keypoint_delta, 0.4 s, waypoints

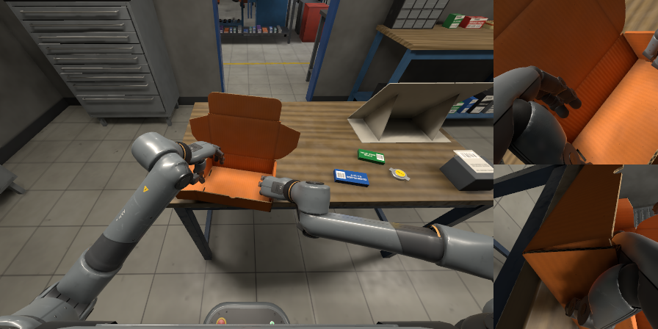R 91 567 376, 14 80 58, -96 -2 26, 3, tips 13 38 123, 24 56 123, 6 58 123, -14 60 120. L -115 462 385, 5 99 13, -53 14 -84, 71, tips 16 -3 123, 28 -90 125, 6 -90 124, -16 -90 121. Base. Head 0 49. Camera 1391, 0 75 66, 100 0 0

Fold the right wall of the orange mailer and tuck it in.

R501500500494500501503500499t510537479i499483492m500493497r500495499 L518493509487502510534499481t500500500i500500500m500500500r500500500 B500500500
